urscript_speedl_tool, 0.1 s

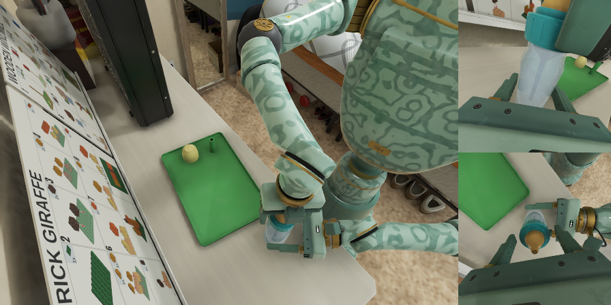R 113 547 218, 0 100 0, 100 0 5, 78. L 102 643 220, -97 20 11, 11 0 99, 66. Base. Camera 692, -1 81 59, 100 1 0

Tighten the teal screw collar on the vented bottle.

speedl(in_tool([-0.001, 0.001, -0.006, -0.01, 0.00, -0.22]), a=5) # right
rq_move(74) # right
speedl(in_tool([0.000, 0.000, 0.000, 0.00, 0.00, 0.00]), a=5) # left
rq_move(102) # left
set_base([0.000, 0.000, 0.00])
